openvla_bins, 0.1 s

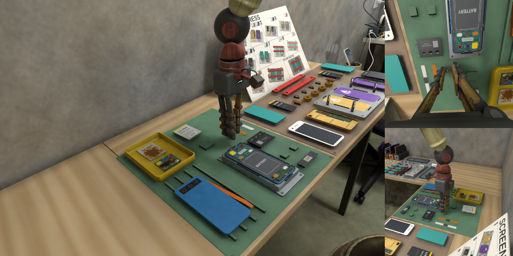R 114 3 741, 9 85 52, -77 39 -51, 20. Camera 437, -9 -85 -52

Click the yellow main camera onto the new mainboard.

127 128 128 128 128 128 38
